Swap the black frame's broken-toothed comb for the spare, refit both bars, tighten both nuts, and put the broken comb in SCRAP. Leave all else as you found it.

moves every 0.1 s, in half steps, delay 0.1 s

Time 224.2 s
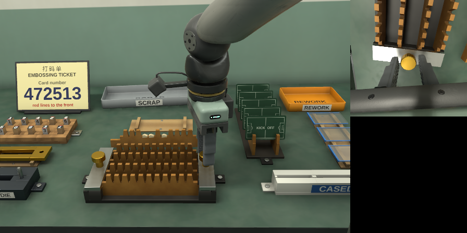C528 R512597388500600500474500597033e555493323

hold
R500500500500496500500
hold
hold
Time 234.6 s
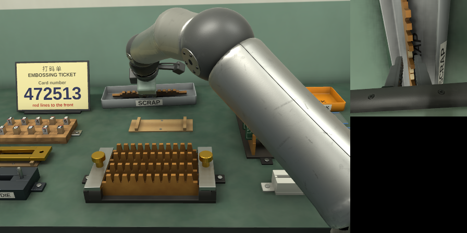C528 R479604487499574567501567426019e513535367

R501498494
R501496488
R500494484
R500496484
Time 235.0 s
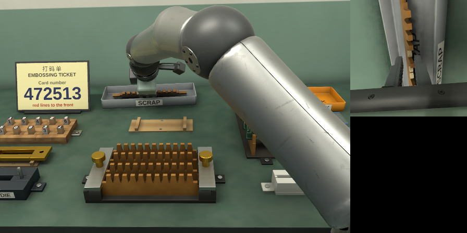C528 R479603485498574567501567426019e513534366

R500488484
R500478484500500500503
R500458480
R501438474498500500532
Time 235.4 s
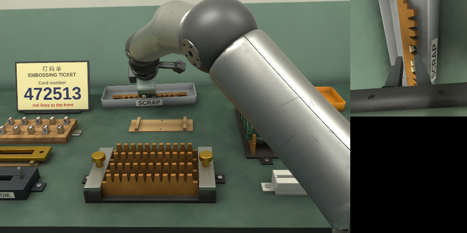C528 R479601482498574567501567426022e513530362

R500414464494500499500
R501398458490500499537
R499398458488500499500
R502410464488500499516
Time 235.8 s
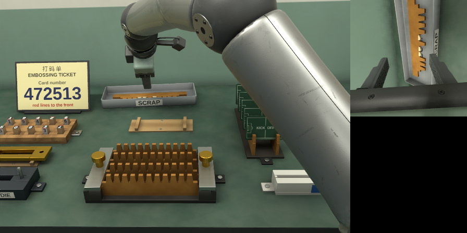C528 R479583474499577564502564423084e518521356

R501436474490500499500
R502460484
R499482492
R498494498498500500500
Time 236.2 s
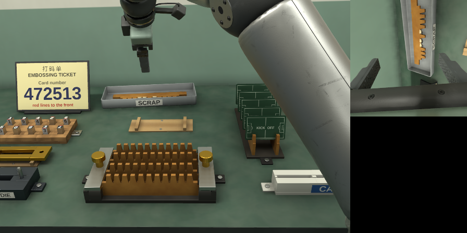C528 R480568468499581559502559419100e521516353

hold
R500502500
hold
R500500500
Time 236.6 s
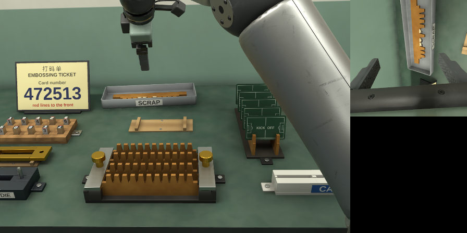C528 R480567468499581558502558419100e522516353

hold
hold
hold
hold
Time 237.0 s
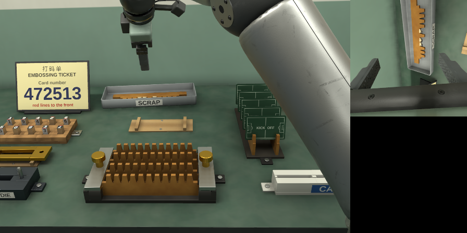C528 R480567468499581558502558419100e522516353

hold
hold
hold
hold
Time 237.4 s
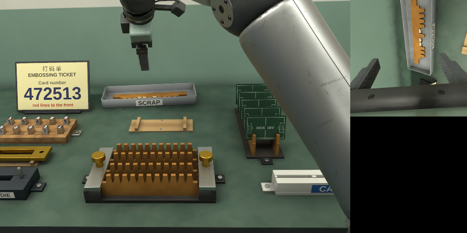C528 R480567468499581558502558419100e522516353

done
